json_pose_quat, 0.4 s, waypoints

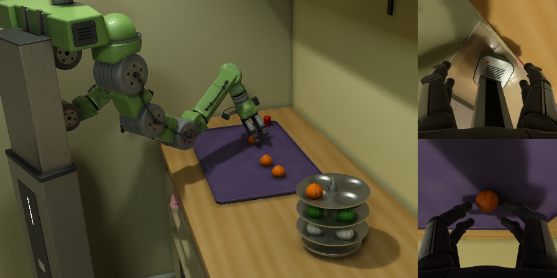R 645 -128 890, 34 -15 -93, 41 91 0, 53, tips 18 -34 147, 18 34 146, -18 34 146, -18 -34 147. L 344 194 901, 0 0 -100, 31 -95 0, 126, tips 18 74 147, 18 -74 147, -18 -74 147, -18 74 147. Base. Camera -632 -1531 1663, 55 74 -38, 78 -62 -6
{"right": {"position": [0.645, -0.128, 0.890], "rotation": [0.187, 0.205, 0.960, -0.040], "gripper": 0.053, "thumb": [0.018, -0.034, 0.147], "index": [0.018, 0.034, 0.146], "middle": [-0.018, 0.034, 0.146], "ring": [-0.018, -0.034, 0.147]}, "left": {"position": [0.344, 0.194, 0.901], "rotation": [0.000, -0.988, -0.155, 0.002], "gripper": 0.126, "thumb": [0.018, 0.074, 0.147], "index": [0.018, -0.074, 0.147], "middle": [-0.018, -0.074, 0.147], "ring": [-0.018, 0.074, 0.147]}, "base": [0.000, 0.000, 0.000]}

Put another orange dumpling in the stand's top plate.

{"right": {"position": [0.645, -0.128, 0.882], "rotation": [0.188, 0.204, 0.960, -0.039], "gripper": 0.052, "thumb": [0.018, -0.032, 0.146], "index": [0.018, 0.032, 0.146], "middle": [-0.018, 0.032, 0.146], "ring": [-0.018, -0.031, 0.146]}}
